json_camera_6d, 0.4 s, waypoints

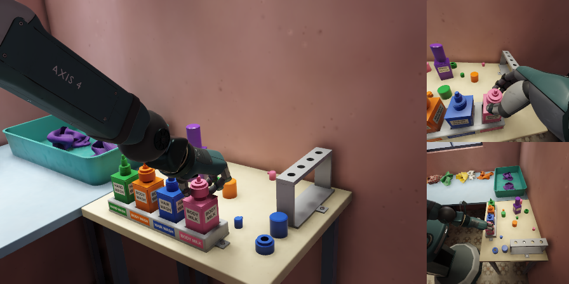R -27 89 768, -13 64 76, 92 -20 32, 32, tips 15 23 124, 24 70 126, 6 70 125. Base. Camera 1269, -7 -93 -35
{"arm": {"position": [-0.027, 0.089, 0.768], "rotation": [-0.358, -0.745, 0.562, 0.925, -0.201, 0.323], "gripper": 0.032, "thumb": [0.015, 0.023, 0.124], "index": [0.024, 0.070, 0.126], "middle": [0.006, 0.070, 0.125]}, "base": [0.000, 0.000, 0.000]}

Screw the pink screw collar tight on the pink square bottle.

{"arm": {"position": [-0.029, 0.087, 0.771], "rotation": [-0.820, -0.197, 0.537, 0.571, -0.344, 0.746], "gripper": 0.037, "thumb": [0.015, 0.021, 0.124], "index": [0.024, 0.073, 0.125], "middle": [0.006, 0.073, 0.125]}, "base": [0.000, 0.000, 0.000]}
